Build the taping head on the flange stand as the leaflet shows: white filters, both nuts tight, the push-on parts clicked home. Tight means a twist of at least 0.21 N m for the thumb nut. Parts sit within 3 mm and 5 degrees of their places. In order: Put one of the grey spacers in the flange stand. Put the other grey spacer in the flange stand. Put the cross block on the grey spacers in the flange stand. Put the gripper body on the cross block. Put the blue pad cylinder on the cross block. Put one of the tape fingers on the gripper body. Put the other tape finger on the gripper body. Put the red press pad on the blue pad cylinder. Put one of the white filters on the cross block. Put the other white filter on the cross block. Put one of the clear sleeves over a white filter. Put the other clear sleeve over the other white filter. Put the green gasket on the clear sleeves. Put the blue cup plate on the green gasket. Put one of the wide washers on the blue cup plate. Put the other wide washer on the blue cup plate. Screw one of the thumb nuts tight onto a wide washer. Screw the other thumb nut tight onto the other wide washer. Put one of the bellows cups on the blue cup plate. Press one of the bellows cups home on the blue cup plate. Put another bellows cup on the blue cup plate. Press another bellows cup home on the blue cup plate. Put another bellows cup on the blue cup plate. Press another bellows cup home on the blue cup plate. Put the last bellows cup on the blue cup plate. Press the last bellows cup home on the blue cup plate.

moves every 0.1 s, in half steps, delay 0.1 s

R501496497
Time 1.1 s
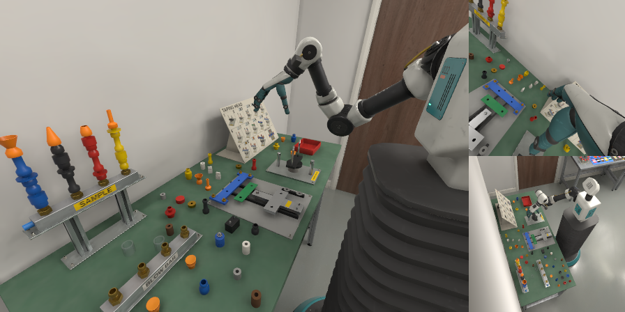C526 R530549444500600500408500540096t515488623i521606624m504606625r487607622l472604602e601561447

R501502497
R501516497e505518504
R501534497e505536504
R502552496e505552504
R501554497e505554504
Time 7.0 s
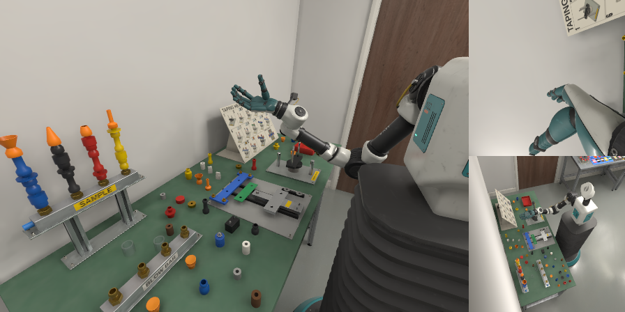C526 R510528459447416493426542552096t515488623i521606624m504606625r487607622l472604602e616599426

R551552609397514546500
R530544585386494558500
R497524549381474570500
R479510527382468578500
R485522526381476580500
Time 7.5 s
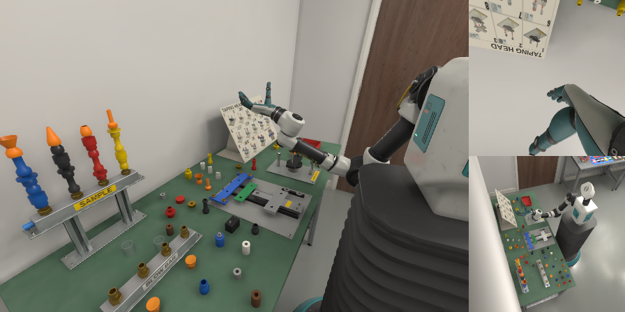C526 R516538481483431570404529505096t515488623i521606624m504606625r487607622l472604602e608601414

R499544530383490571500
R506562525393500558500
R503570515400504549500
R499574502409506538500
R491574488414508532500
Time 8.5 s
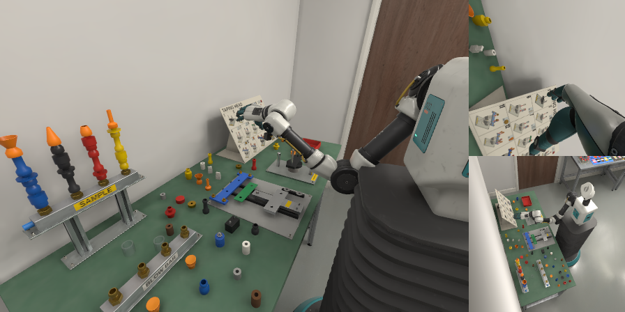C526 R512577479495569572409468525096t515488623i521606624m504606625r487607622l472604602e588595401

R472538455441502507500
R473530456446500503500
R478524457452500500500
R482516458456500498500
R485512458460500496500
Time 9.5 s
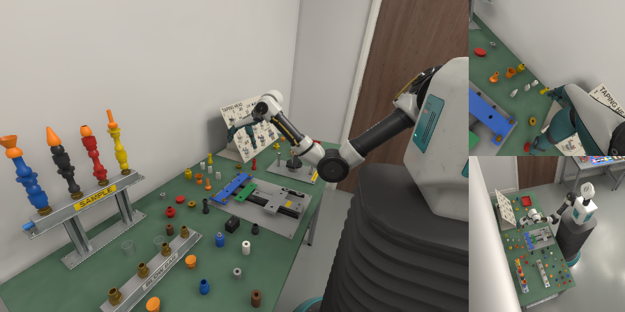C526 R503589457498600508409495540096t515488623i521606624m504606625r487607622l472604602e578587407

R499498479485500496500
R498496483488500499500
R499496489
R499496494497500500500
R501496496
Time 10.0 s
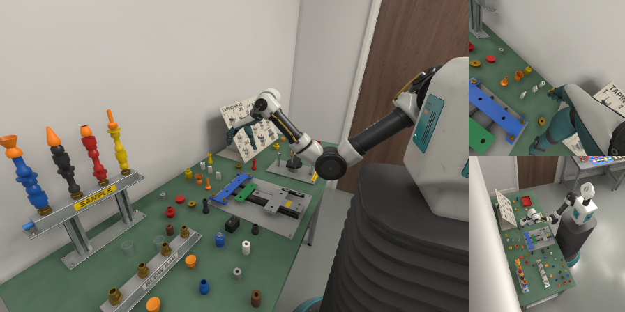C526 R502589454500600500408500540096t515488623i521606624m504606625r487607622l472604602e577586407

hold
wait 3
R502494497
hold
R501494496
hold
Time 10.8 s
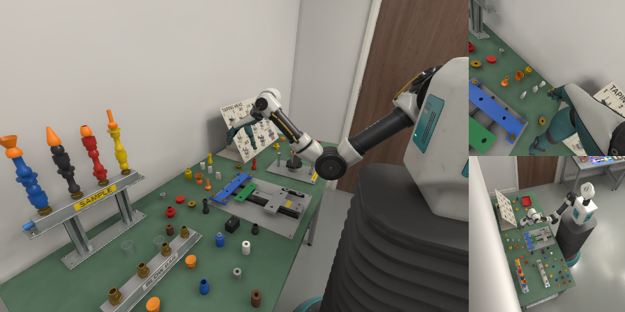C526 R503589454500600500409500540096t515488623i521606624m504606625r487607622l472604602e577586408

R501496496
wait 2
Rr500499500
Ri501500500m501500500r500480501l501492504
Ri502500500r501448487l503463506
Ri502500500m502500500r502438457l507439486
Rr502459447l506447460
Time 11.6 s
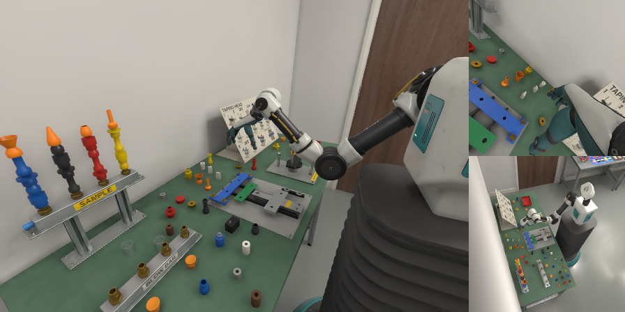C526 R503589453500600500409500540096t515488623i522605624m505606625r488567616l474579609e577586407

Rr502486461l505474456
Rr501499488l501496474
Rr500500498l500500492
R502500497500498500500t500505501i501493501m500494500r500500497l500501495
R512522491500486500500t500512501i501485501m500488500
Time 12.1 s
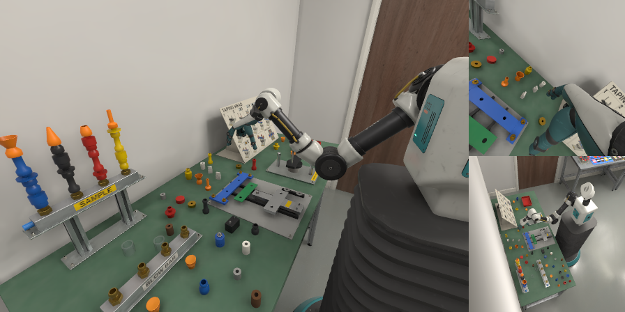C526 R502589453500600500408500540096t515488623i523605624m506606625r490540569l479538563e577586407

R521546489501474498500t500513501i500486501m500488500
R528562487501466498500t500513500i500489500m500488500l500500499
R531566486500464500500t500512500i500489500m500488500
R530564485500466500500t500513500i500489500m500488500
R526558487500470500500t500513500i500489500m500488500
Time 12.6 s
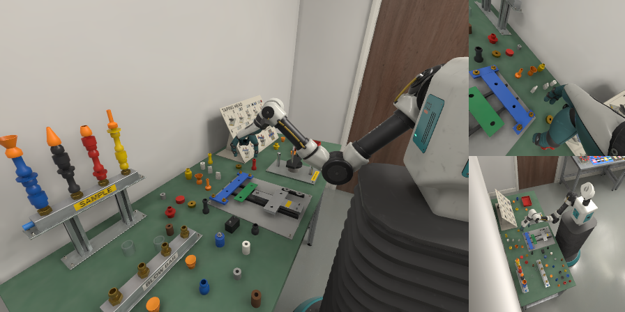C526 R508602451501600500401501517063t515508624i524584626m506586625r490540566l479539560e589594410

R516534490500482500500t500511500i500488500m500488500
R507512495499492502500t500510500i500494500m500489500
Rt500502500i500495500m500495500
Rt500502500m500497500
Ri500497499
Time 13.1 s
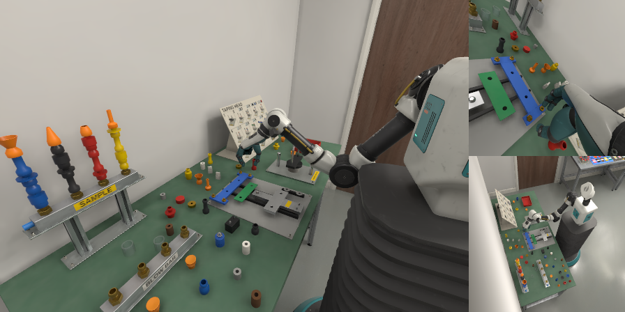C526 R511608450500600500400500506035t515521624i524571626m506571625r490540566l479539560e592596411

Rt500502500i500499500 B499502502
Rt500505499i500498499m500497499r500500499l500500499 B496508507
Rt500501500i500501500m501500500r500501500l501500500 B492516513
B488524521
R502494488503500500500m500501500r500500501 B484531528
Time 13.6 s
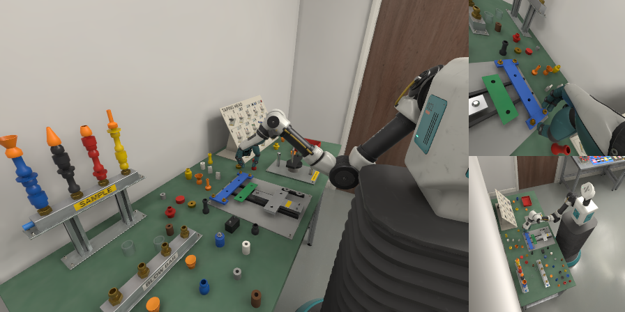C526 R508609443500600499400500503031t515524624i524569625m506569625r490540566l479539559e590596403

B480538533
B478543537
B475547542
B474549544
B473550545
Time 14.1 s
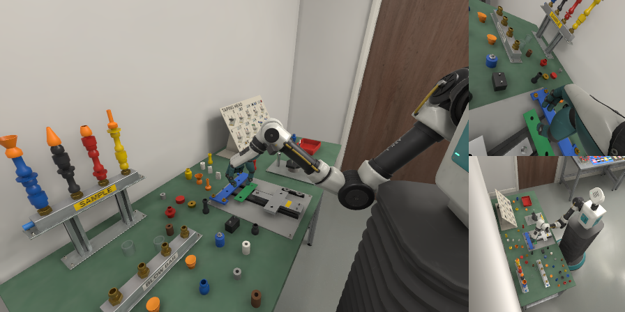C526 R499608402500600500401500490032t515523624i524570625m506570625r490540566l479539560e586596373

R501496499 B474550544
B475547542
B476544539
B479540535
B483534530
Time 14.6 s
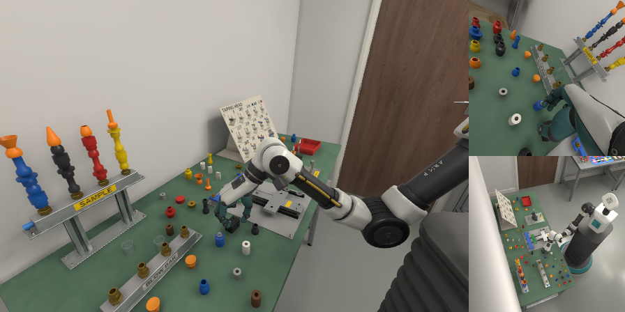C526 R496608355500600501403500475032t515523624i524570625m506570625r490540566l479539560e586596341

B486527524
B490520517
B495511510
hold
hold
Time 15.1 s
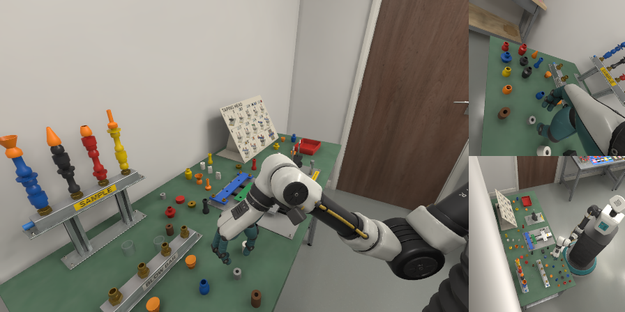C526 R497608334500600501405500468032t515523624i524570625m506570625r490540566l479539560e587596330

hold
hold
hold
hold
hold
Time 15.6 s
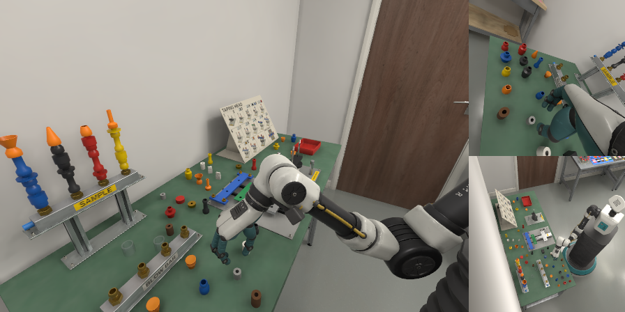C526 R497608335500600500405500468032t515523624i524570625m506570625r490540566l479539560e587596329

hold
hold
R503524498
R505548497
R508564498
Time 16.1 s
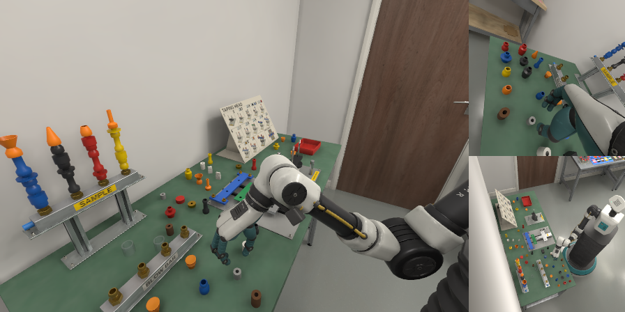C526 R497612335500600500405500468032t515523624i524570625m506570625r490540566l479539560e589597329

R504556500
R504548500
R502534499
R501518497
hold
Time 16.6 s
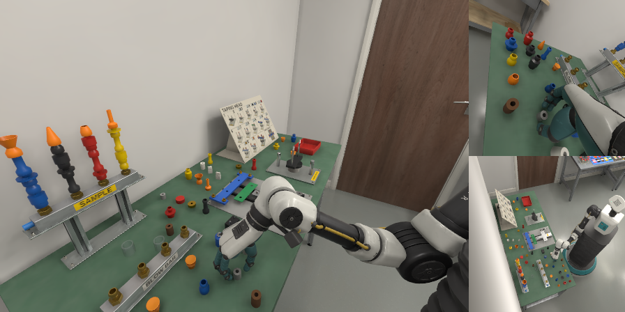C526 R497624336500600500405500468032t515523624i524570625m506570625r490540566l479539560e593599330

hold
hold
Rt500512500i500489500m500489500
Rt500505499i500499500m500499500r500500499l500500499
Rt500504500i500497500m500497500l499500500
Rt500504500i500495500m500495500
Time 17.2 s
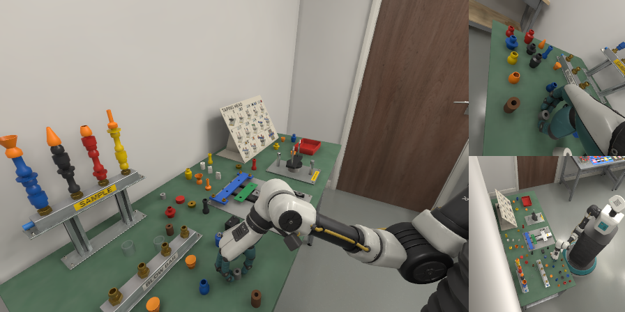C526 R497624336500600500405500468021t515530624i524565625m506565625r490540566l479539559e593599329

Rt500503500i500495500m500495500
Rt500504500i500495500m500495500r500500501l501500500
Rt500505499i499498499m500498499r499500500
Rt501511497i499495498m500496498r500501498l501500498
Rt502517494i498492497m500493497r500500497
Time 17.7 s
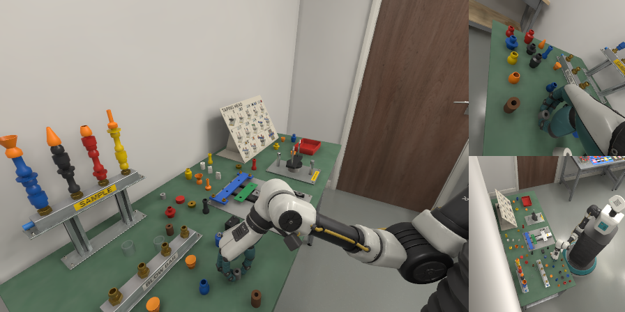C526 R497624336500600500405500468014t515532624i524561625m506560625r490540566l479539560e593599329

Rr500500497l501500497
R503480501500502500500t501515495i499491497r500500497
R503450505m499493497r500500497l501500497
R507428524500506500500r500500497
R515424551500514500500r500500497l500500498
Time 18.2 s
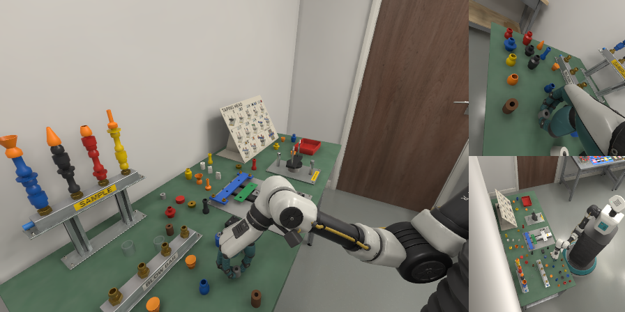C526 R497619336500600500405500469010t515535624i524560625m506560625r490540561l480539555e591598331

R522430575500522500500i498493498r500501497l500500498
R524436586500524500500
R523438588500524500500r500501498l500501498
R523438588502524499500
R525440587502524499500
